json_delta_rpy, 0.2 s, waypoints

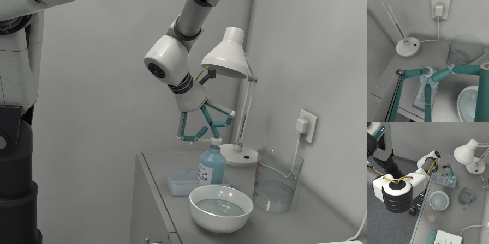R 511 104 164, 58 38 -72, 8 -90 -42, 9, tips 0 -1 199, 13 8 146, -14 8 146. Camera 279 -866 498, 13 95 -30, 99 -11 11

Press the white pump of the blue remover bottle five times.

{"arm": {"position": {"x": -0.8, "y": 0.5, "z": 4.5}, "rotation": {"roll": -0.8, "pitch": 0.8, "yaw": -0.4}, "thumb": {"thumb_x": 0.0, "thumb_y": 1.2, "thumb_z": 1.0}, "index": {"index_x": 0.0, "index_y": 0.1, "index_z": -0.1}, "middle": {"middle_x": 0.0, "middle_y": 0.1, "middle_z": -0.1}}}
